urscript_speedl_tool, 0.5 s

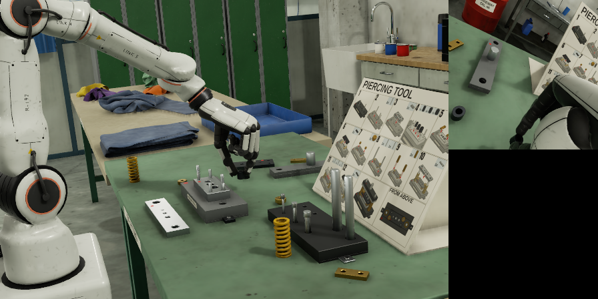R 8 407 1417, 0 100 1, 99 0 -12, 3, tips 21 47 176, 22 81 178, 9 61 94, -14 58 83, -30 58 75. Base. Camera 469, -2 24 97, 100 9 0

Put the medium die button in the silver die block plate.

speedl(in_tool([-0.133, -0.106, -0.075, 0.00, 0.00, -0.24]), a=5)
rq_move(255)
set_thumb([0.000, 0.000, 0.000])
set_index([0.000, 0.000, 0.000])
set_middle([0.000, 0.005, -0.006])
set_ring([0.000, 0.004, -0.004])
set_little([-0.001, 0.001, -0.002])
set_base([0.000, 0.000, 0.000])
